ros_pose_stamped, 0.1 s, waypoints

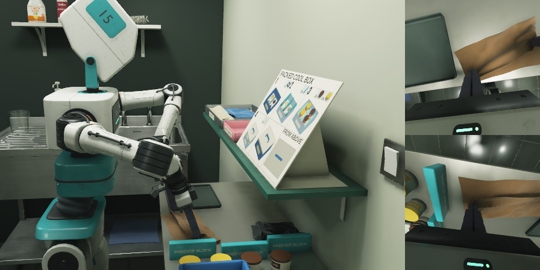R 419 -166 39, 33 2 -94, -4 100 0, 2. L 347 31 48, 21 0 -98, 3 -100 1, 2. Base. Camera 301 -1349 673, 11 97 -24, 99 -11 1
right_pose: {position: {x: 0.4187, y: -0.1660, z: 0.0386}, orientation: {x: -0.019, y: 0.986, z: 0.005, w: 0.168}}
right_gripper: {position: 0.0021}
left_pose: {position: {x: 0.3475, y: 0.0310, z: 0.0479}, orientation: {x: 0.994, y: 0.014, z: 0.105, w: 0.001}}
left_gripper: {position: 0.0017}
base: {forward: 0.0000, left: 0.0000, turn_left: 0.000}

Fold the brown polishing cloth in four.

right_pose: {position: {x: 0.4185, y: -0.1676, z: 0.0371}, orientation: {x: -0.017, y: 0.985, z: 0.002, w: 0.169}}
right_gripper: {position: 0.0000}
left_pose: {position: {x: 0.3455, y: 0.0316, z: 0.0441}, orientation: {x: 0.995, y: 0.012, z: 0.103, w: -0.001}}
left_gripper: {position: 0.0000}
base: {forward: 0.0000, left: 0.0001, turn_left: 0.000}
